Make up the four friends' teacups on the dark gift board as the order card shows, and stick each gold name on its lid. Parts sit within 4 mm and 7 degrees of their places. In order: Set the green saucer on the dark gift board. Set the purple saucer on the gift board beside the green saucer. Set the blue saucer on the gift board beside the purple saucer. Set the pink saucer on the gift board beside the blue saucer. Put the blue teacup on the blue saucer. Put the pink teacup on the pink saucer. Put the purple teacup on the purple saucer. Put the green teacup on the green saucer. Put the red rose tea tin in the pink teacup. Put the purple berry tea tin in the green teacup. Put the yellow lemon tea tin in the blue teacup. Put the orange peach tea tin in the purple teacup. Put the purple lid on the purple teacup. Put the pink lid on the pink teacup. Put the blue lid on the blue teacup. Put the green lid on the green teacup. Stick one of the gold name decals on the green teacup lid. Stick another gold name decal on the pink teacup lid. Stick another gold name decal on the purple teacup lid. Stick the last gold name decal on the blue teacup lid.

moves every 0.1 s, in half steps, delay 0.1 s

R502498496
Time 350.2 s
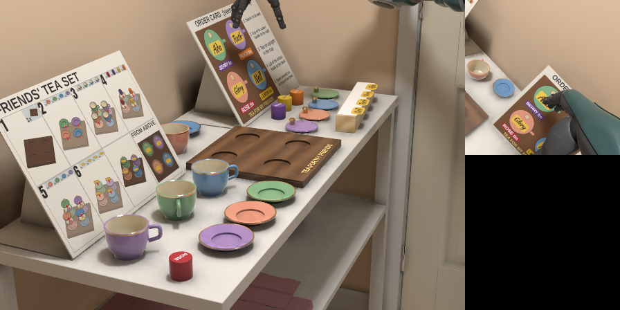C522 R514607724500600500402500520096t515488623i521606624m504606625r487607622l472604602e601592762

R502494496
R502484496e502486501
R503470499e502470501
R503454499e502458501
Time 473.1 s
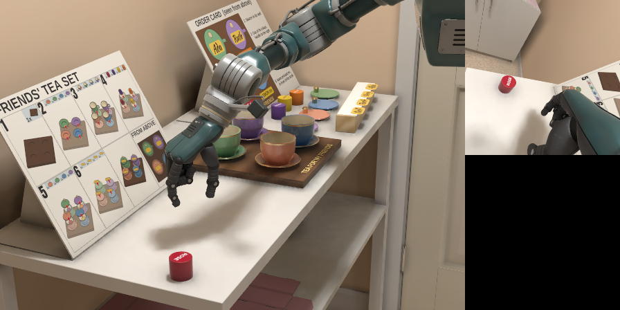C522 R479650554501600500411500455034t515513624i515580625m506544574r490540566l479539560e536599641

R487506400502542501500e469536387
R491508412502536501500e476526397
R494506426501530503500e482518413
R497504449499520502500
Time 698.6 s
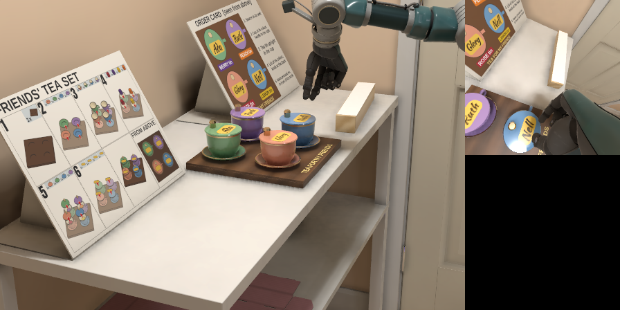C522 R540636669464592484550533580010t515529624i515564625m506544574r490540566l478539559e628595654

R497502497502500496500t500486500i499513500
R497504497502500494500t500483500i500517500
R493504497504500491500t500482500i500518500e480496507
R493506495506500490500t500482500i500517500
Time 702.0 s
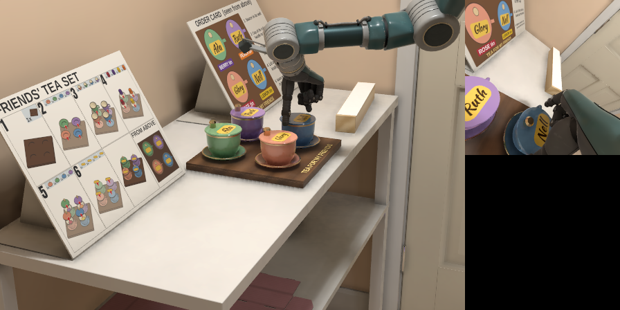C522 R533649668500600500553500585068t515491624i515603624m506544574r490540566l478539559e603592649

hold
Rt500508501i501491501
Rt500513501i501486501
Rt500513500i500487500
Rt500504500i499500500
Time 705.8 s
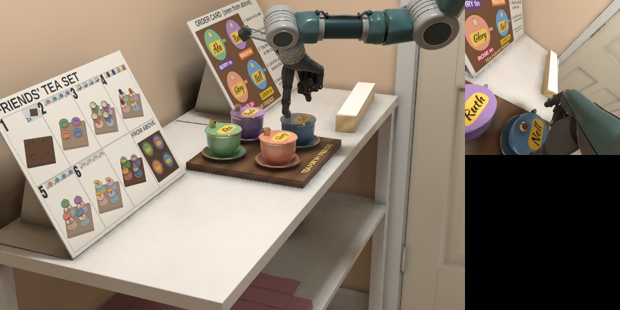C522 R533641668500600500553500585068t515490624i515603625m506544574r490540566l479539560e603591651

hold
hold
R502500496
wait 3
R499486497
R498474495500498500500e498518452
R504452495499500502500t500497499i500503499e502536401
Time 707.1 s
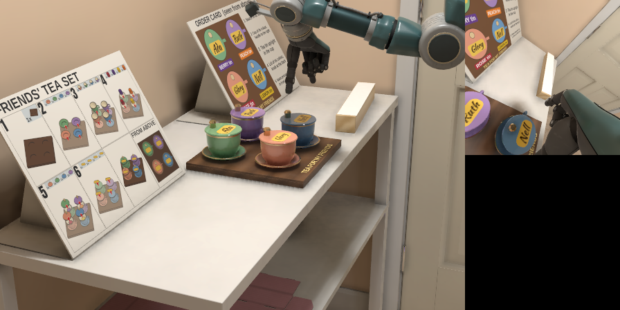C522 R538626667490599494553510584072t515488623i515605624m506544574r490540566l479539560e607599628

R572426493486506533500e548516437
R562434491488504530500e534510445
R551446491489504526500e520506452
R535462493492502518500e511502463
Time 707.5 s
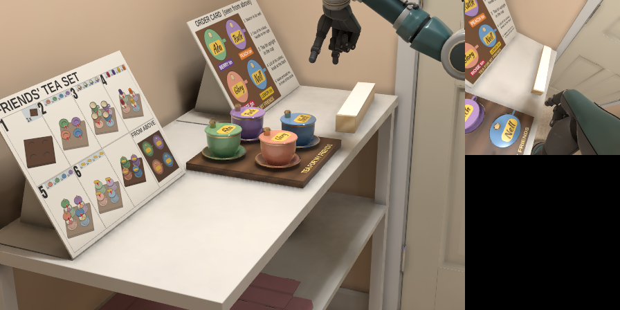C522 R551611666467593486551531580072t515488623i515605624m506544574r490540566l479539560e615602616

R524476495495502511500e504500476
R512488496
R504496495499500502500
R502498496
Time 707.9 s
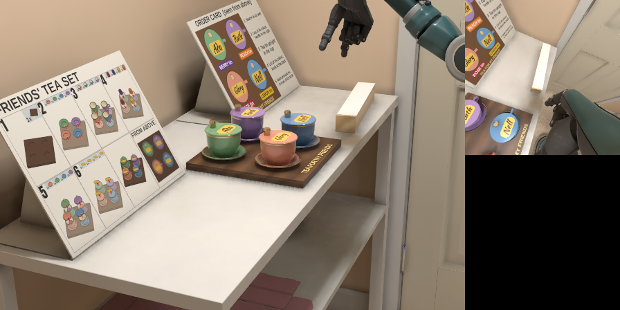C522 R553609665463592484550534579072t515488623i515605624m506544574r490540566l479539560e615602613

hold
R501498498
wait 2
R499498497
hold
R499498497
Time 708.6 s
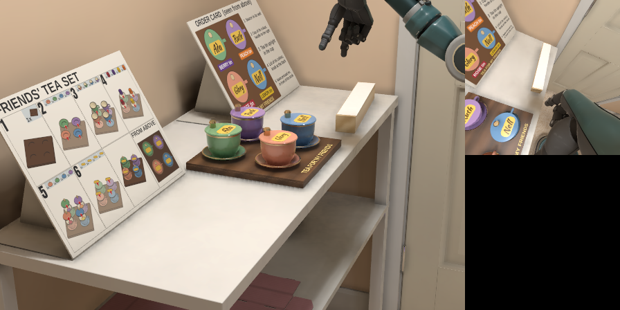C522 R552609665463592484550534580072t515488623i515605624m506544574r490540566l479539560e615602613

hold
hold
hold
hold
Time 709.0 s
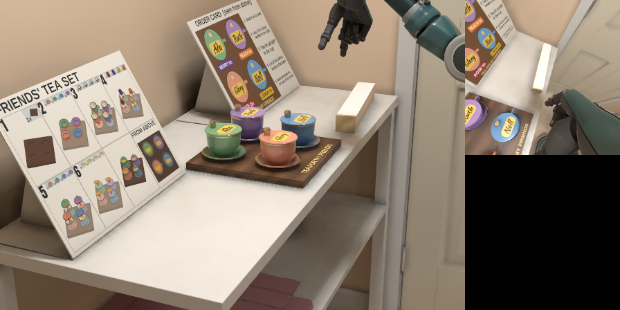C522 R552609665463592484550534580072t515488623i515605624m506544574r490540566l479539560e615602613

hold
hold
hold
hold
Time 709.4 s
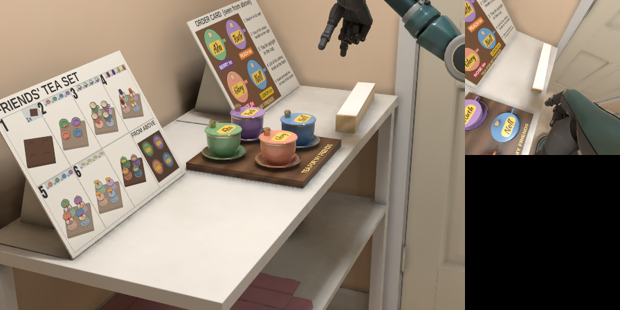C522 R552609665463592484550534580072t515488623i515605624m506544574r490540566l479539560e615602613

done
